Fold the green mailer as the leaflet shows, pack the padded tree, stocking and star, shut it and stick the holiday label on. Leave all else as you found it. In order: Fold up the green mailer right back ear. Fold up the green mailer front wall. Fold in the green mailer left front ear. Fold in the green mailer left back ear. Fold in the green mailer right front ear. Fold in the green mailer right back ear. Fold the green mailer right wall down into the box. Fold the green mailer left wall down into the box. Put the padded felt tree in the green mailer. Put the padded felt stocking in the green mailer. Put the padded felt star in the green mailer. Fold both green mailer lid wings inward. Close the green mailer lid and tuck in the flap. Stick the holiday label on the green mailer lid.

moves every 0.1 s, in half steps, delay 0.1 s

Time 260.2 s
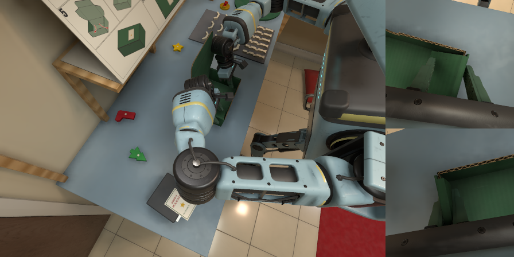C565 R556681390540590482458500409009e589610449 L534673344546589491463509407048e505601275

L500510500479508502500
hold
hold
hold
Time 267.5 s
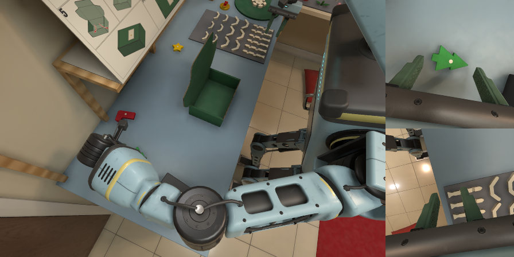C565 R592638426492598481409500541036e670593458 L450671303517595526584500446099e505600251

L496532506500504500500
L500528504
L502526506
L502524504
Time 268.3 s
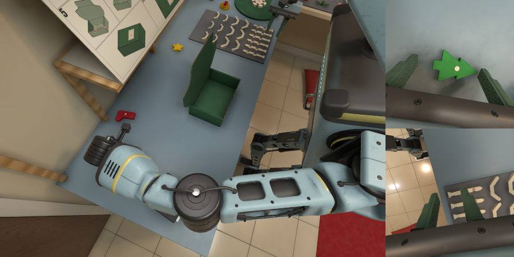C565 R592638426492598481409500541036e670593458 L450679305519595525583499444102e505605256

hold
L499510498502500504460
L499508498502500504460
L497508499499500503460
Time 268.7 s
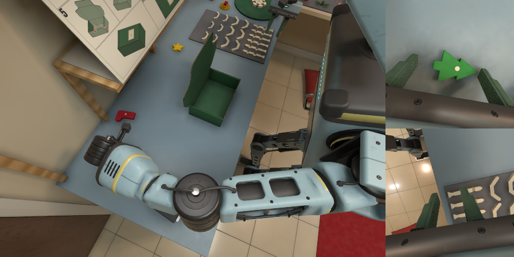C565 R592638426492598481409500541036e670593458 L451679304519595526583499444094e505605255

L493510505502500504473
L495510504502500504500
hold
hold
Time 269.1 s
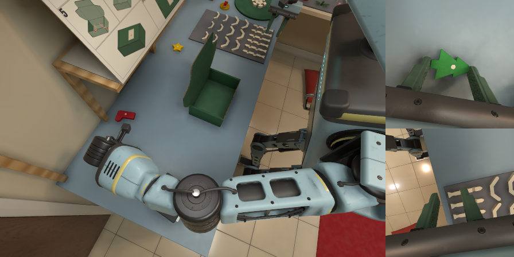C565 R592638426492598481409500541036e670593458 L450679304519595525583498444063e505605256

hold
hold
L497510503502498504507
hold
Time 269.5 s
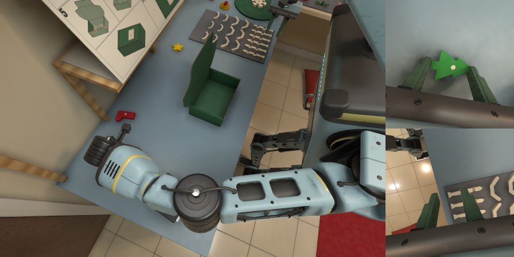C565 R592638426492598481409500541036e670593458 L450679304519595525583498444062e505605256

hold
hold
hold
L505466496
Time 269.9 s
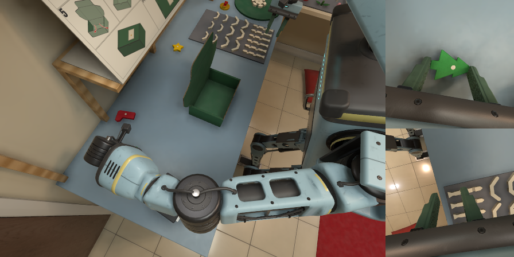C565 R592637426492598481409500541036e670593458 L450679304518595525583499445062e505605256

L513424486e502444443
L529404471
L547416463500498500500
L555428462
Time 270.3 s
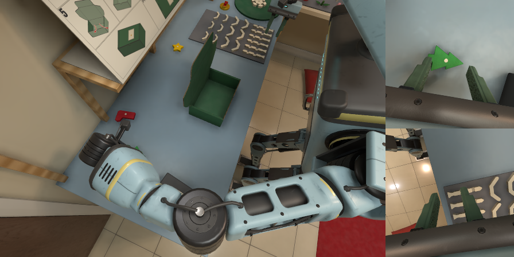C565 R592637426492598481409500541036e670593458 L456662299516595526584501445060e508593240

L560438466499496498500
L564446482
L570452501499498498500
L575466525499498498500
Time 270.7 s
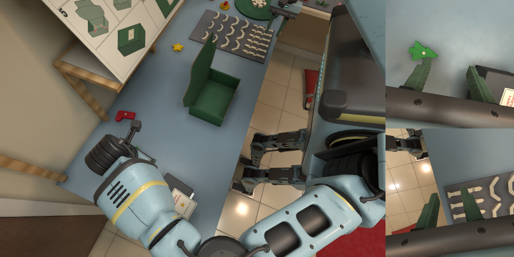C565 R592637426492598481409500541036e670593458 L470650295516595526585500447060e514587226

L576478546500496500500e507482491
L574490562500496500500e500482504
L574498573e490486522
L577502576501496497500e486488530
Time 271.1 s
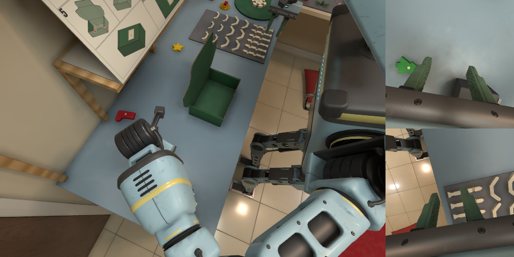C565 R592638426492598481409500541036e670593458 L487647308515595526586500449060e514583226

Re501504502 L577502576
L577500574500496500500
L580506571500496500500e482486549
L579496573503496501500
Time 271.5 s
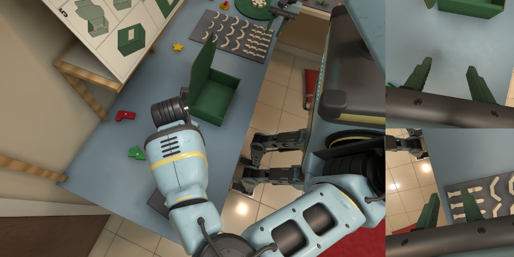C565 R592637426492598481409500541036e670593458 L504648324514595527588500452060e511581235

L579504573500496500500
L572506578499496498500
L566502585499496498500
L561500589500496500500e487484599
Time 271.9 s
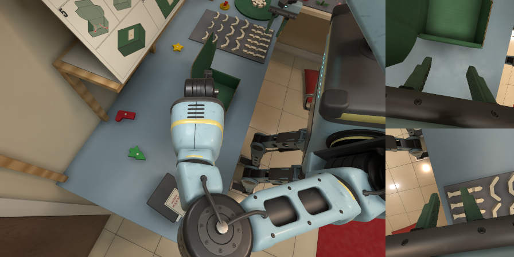C565 R592638426492598481409500541036e670593458 L520648341514595527589500455060e506579252

L556500592502496499500e494484598
L548500595502496499500
L544500599500496500500
L542510600
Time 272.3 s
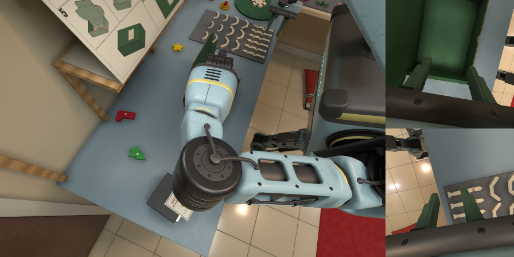C565 R592637426492598481409500541036e670593458 L529648359514595528590500457060e506576275

L538518597503498501500
L531542585e518526590
L522566569e519540581
L513590547500500500500e515554561
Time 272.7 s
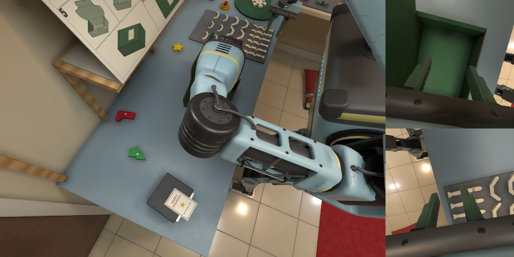C565 R592638426492598481409500541036e670593458 L538657381513595528591500458060e510582295

R500500500 L505598526e510558539
L500582511e507548521
L499562503
L497544499
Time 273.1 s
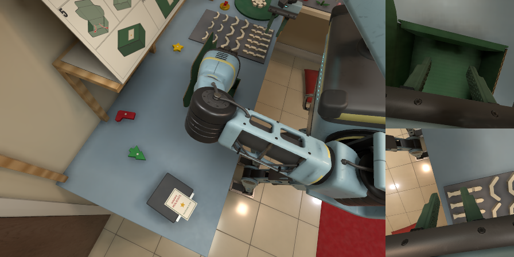C565 R592637426492598481409500541036e670593458 L538675384513595528591500458060e512593301

L499534498
L500518500
hold
L500500500
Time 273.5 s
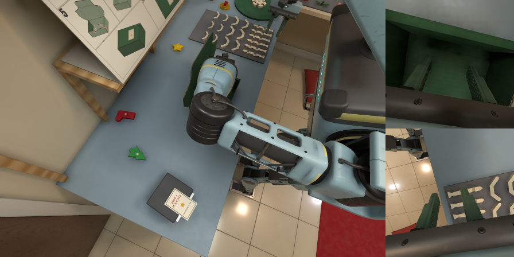C565 R592638426492598481409500541036e670593458 L538679384513595528591500458060e512596301

hold
L498492496500500500540
L495456487500500500540
L491416478500500500540
L491394473500500500527
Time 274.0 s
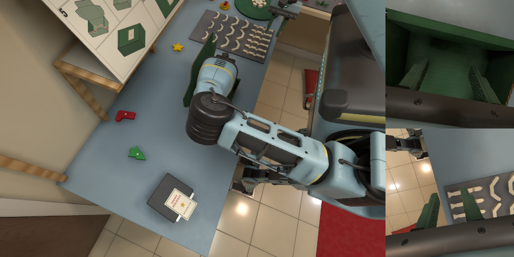C565 R592638426492598481409500541036e670593458 L538673383513595528591500458082e510590297

L494396470e491432458
L485416450
L473440427
L465464406499502498500
